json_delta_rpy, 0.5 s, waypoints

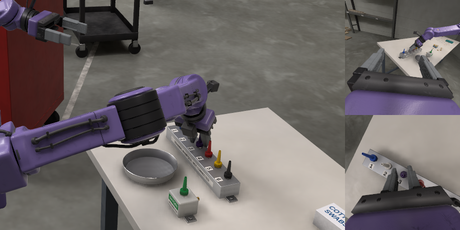R 659 -2 61, 42 31 -85, 61 -80 1, 28. L 427 358 241, 74 -67 -10, -67 -74 0, 94. Camera -23 -1131 819, 41 78 -47, 90 -43 8

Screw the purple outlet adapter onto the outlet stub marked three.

{"right": {"position": {"x": -1.0, "y": -0.5, "z": -0.8}, "rotation": {"roll": 0.3, "pitch": -0.2, "yaw": 48.5}}, "left": {"position": {"x": 0.5, "y": -0.3, "z": -0.2}}}
